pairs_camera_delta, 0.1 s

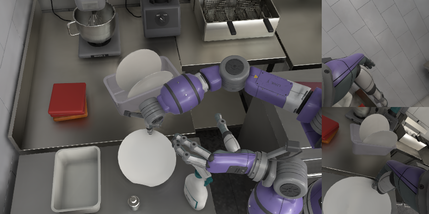R -40 95 1253, -10 77 63, 21 -61 77, 0, tips 16 47 122, 16 59 124, 7 45 63, -11 42 56. L 86 48 742, -55 -70 46, 83 -39 40, 96, tips 15 12 123, 21 -106 124, 4 -106 125, -13 -107 122. Camera 1211, 1 -60 -80

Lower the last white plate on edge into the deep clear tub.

R: position x=-5 y=+5 z=-32 rotation rx=+10.3 ry=-3.3 rz=-3.1 thumb thumb_x=+3 thumb_y=+23 thumb_z=-13 index index_x=+5 index_y=-25 index_z=-13 middle middle_x=+0 middle_y=+0 middle_z=+0 ring ring_x=+0 ring_y=+0 ring_z=+0 | L: position x=+0 y=+0 z=+0
